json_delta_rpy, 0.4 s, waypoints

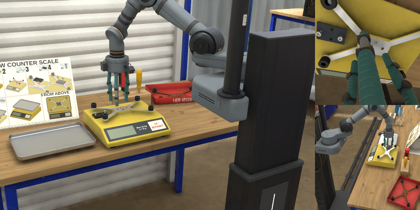R 532 300 134, -1 -1 -100, 86 -51 0, 63. Base. Camera -964 957 768, 80 -46 -37, -49 -87 3

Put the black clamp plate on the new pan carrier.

{"arm": {"position": {"x": 1.2, "y": 76.2, "z": 2.3}, "grip": 0.49}}
